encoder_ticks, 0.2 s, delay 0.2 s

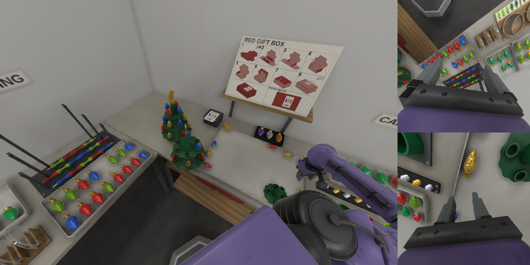R joints 97 141 67 117 -91 -91 39, 138 -641 83, -9 -23 -97, 48 84 -24, 40. L joints 168 44 16 89 -10 -110 34, 475 401 425, 0 0 -100, 21 98 0, 94. Torso joints 754. Base. Head -28 46. Camera 121 -38 711, 61 -33 -72, -47 -88 0
3150,3650,2810,3379,1010,1011,2489,40,3957,2551,2233,3057,1937,797,2436,94,754,0,0,2048,1731,2571

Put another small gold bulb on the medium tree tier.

2955,3733,2819,3418,1090,1297,2591,40,3956,2549,2232,3055,1940,797,2435,94,752,0,0,2048,1731,2570
